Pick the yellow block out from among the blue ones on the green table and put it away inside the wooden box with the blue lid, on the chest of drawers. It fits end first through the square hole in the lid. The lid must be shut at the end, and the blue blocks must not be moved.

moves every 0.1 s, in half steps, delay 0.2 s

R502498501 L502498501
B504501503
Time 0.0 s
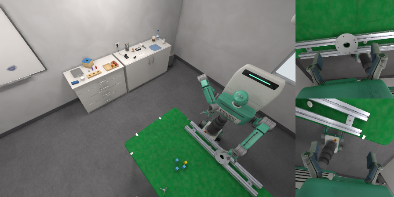C553 R679837438500600500432500573116e664759518 L706845332500600500432500573116e771763381

B515504510
B529508519
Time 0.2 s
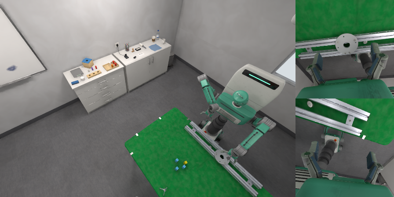C553 R679837438500600500432500573116e664759517 L706845332500600500431500573116e770763380

B541513528
R503498490 B551516535
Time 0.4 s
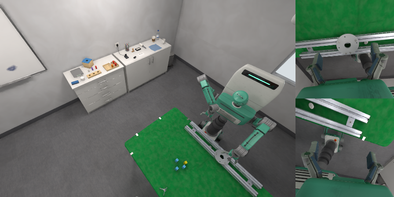C553 R677837431500600499430501571116e660759510 L707844326500600499430501571116e770763376

B557518539
B558518541
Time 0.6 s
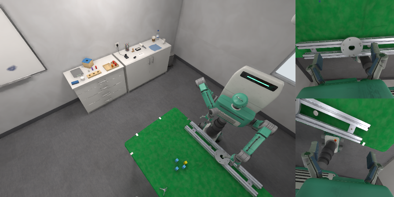C553 R673837416500600500426500567116e653759494 L708845313500600500426501567116e769763366

B555517539
B548514534
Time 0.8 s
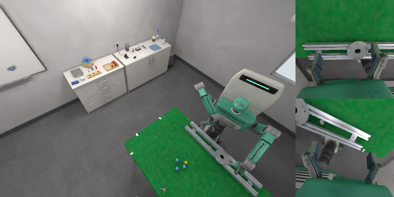C553 R671837398500600500422500563116e646759475 L712845297500600500422500563116e770763354

B539511527
B525507518
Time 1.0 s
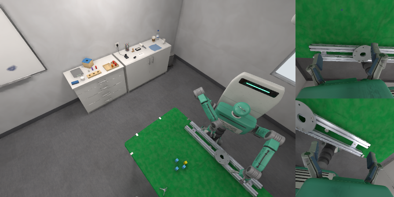C553 R669837383500600501419500559116e640759460 L716845284500600500419500559116e770763345

B511503508
hold
